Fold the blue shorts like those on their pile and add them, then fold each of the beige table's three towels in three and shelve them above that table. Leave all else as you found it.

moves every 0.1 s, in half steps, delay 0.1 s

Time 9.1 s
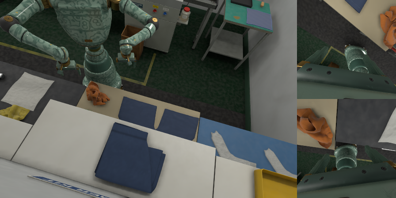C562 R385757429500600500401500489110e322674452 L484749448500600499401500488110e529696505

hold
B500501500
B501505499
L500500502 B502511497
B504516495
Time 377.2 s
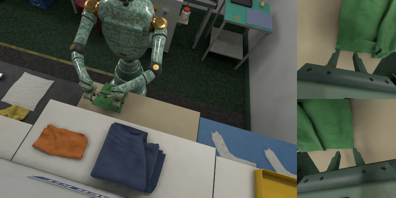C562 R422785397500600500472500404038e397729465 L473785383500600500527500596041e533716421

R500512494500502500500 L497510488
R500516492498504500503 L496514485
R499518494498504500500 L496518485
R500520494500504500500 L496520485498500500500
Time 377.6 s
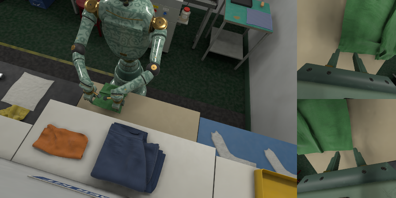C562 R422789396500600500471500404041e399729464 L473788380500600500527499596041e530717422

R500522494500504500500 L495520489
R503522495500504500500 L498522490
R501522498 L498522492
R501518498500502500500 L499518494
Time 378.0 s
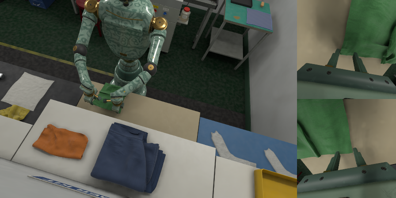C562 R423793394500600500468500405041e402730463 L472793378500600500527500596041e525719424

R500514498 L499514496
R500510500498502500500 L500510498
hold
hold
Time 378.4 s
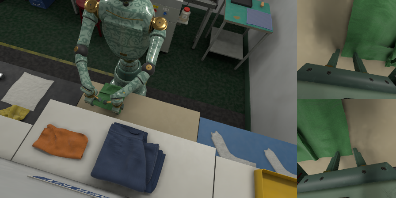C562 R423796394500600500467500406041e404730463 L472796377500600500527500596041e522721425

R500498500
hold
L500500500
R500502502 L500502500
R500504502 L500504502
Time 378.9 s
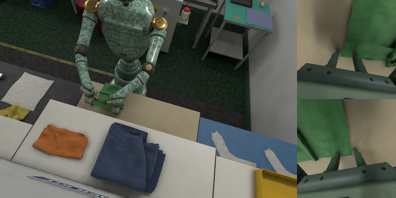C562 R423796394500600500467500406041e404730463 L472796377500600500527500596041e522721425

R500504500 L500504502
R500504500 L500504500
L500504500
R500504502 L500504502
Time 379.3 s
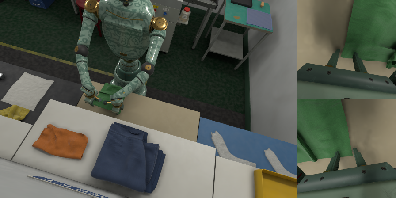C562 R423798394500600500467500406041e404730463 L472797377500600500527500596041e521721425

hold
L500504500
hold
hold
R500504500500500500493 L500504502498500500493
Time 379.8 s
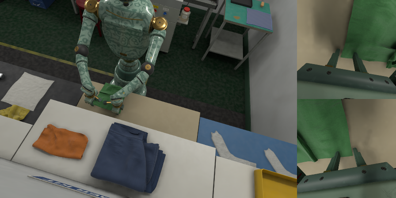C562 R423798394500600500467500406041e404730463 L472797377500600500527500596041e521721426

R500504502
R501502504500500500487 L502504501500500500492
R500502502 L500504502
R500504502500500500492 L502504501500500500491
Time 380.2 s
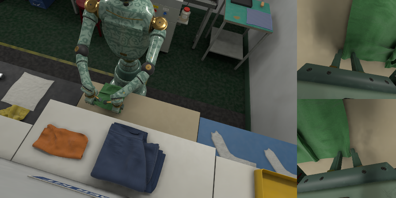C562 R423798394500600500467500406027e404731463 L472797377500600500527500596027e522722425

R501504504 L503504503498500500500
R501504504500500500493 L502504501498500500494
L503504503
R499504502500500500496 L502506501500500500495
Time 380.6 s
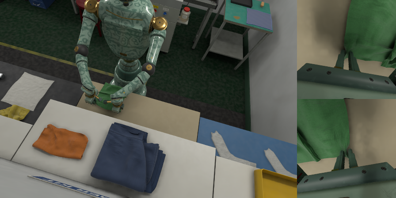C562 R423798395500600500467500406012e404731463 L472797378500600500527500596013e523722425

R499504504 L503504503
R499504504500500500495 L502504501500500500495
hold
R501504504 L503504503
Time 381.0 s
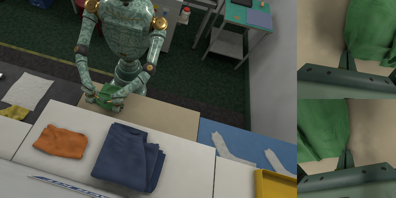C562 R423798395500600500467500406002e403732464 L472797379500600500527500596002e524722425

hold
hold
hold
R499488504498498500500 L503490503498500499500
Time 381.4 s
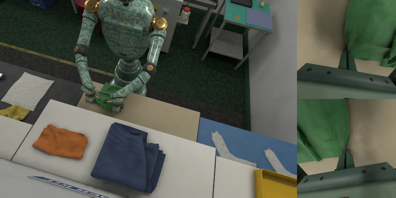C562 R423798395500600500467500406002e403732464 L472797379500600500527500596002e524722425

R499472502497496503500 L502474501496500499500
R498450499495494503500 L500450500492500502500
R499434496492494502500 L500436502492498502500
R499424496488494503500 L500426502490498502500
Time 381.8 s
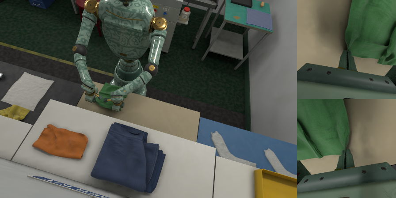C562 R423792395499600497470497405002e400731465 L472792379500600497527503596002e529720423

R500420498486496503500 L500422502488500503500
R500418498487498505500 L501420504486502503500
R500418498487498505500 L501420506487500505500
R498418500485498504500 L503418505485500506500
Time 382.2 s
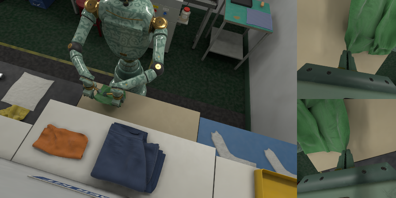C562 R423775395496599488473487405002e393727466 L472775379497599487527513596002e537713420

R500418500485500504500 L501418504485500504500
R500420500485500504500 L500418502485500504500
R499418496485500504500 L500418498485500504500
R499418494485500504500 L499418494485500504500
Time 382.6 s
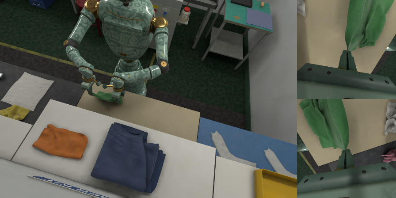C562 R423758394493597476474475407002e387721465 L473758380494597476526525593002e544704418

R497418488485500506500 L498418490485500504500
R494418485485500506500 L494418485485500504500
R493418481485500504500 L495420481485500504500
R492418477485500504500 L495420479485500504500
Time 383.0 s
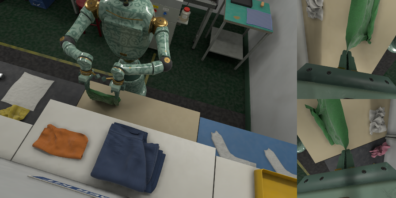C562 R422740392490593465475464410002e385713463 L472740377491593465525536590002e546696418

R494420475485500504500 L494420477485500504500
R493420473483500504500 L491420473485500504500
R493422471483500504500 L491422471483500504500
R493430471485500504500 L491430471483500504500
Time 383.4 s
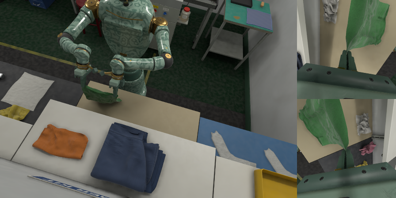C562 R421723386487588455476453415002e385704461 L471723372488588455524547585002e545688418

R493440473486500503500 L491440473485500504500
R495456479488500503500e514488490 L494454477488500503500
R496468485490500502500 L496470485492500502500
R498486492 L498484492
